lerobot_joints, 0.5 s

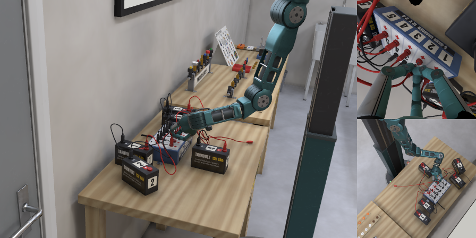R joints -36 7 73 -65 -100 -37, 464 48 107, 56 -34 -76, 14 94 -32, 4, tips 0 -14 153, -1 -1 148, -13 7 152. Torso joints 840. Base. Camera 20 1632 888, 25 -89 -39, -95 -30 6
{"j1.pos": -36.1, "j2.pos": 6.9, "j3.pos": 72.9, "j4.pos": -65.4, "j5.pos": -99.5, "j6.pos": -37.0, "grip.pos": 2, "thumb_x.pos": 0.0, "thumb_y.pos": -14.3, "thumb_z.pos": 152.6, "index_x.pos": -1.1, "index_y.pos": -0.6, "index_z.pos": 148.1, "middle_x.pos": -12.7, "middle_y.pos": 7.3, "middle_z.pos": 152.0, "t1.pos": 840.5, "forward.pos": 0.0, "left.pos": 0.0, "turn_left.pos": 0.0}

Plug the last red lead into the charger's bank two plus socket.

{"j1.pos": -35.9, "j2.pos": 7.2, "j3.pos": 71.7, "j4.pos": -65.2, "j5.pos": -99.0, "j6.pos": -36.4, "grip.pos": 0, "thumb_x.pos": 0.0, "thumb_y.pos": -3.7, "thumb_z.pos": 147.6, "index_x.pos": -6.3, "index_y.pos": -3.8, "index_z.pos": 144.7, "middle_x.pos": -0.2, "middle_y.pos": -0.2, "middle_z.pos": 145.4, "t1.pos": 840.3, "forward.pos": 0.2, "left.pos": 0.0, "turn_left.pos": 0.0}
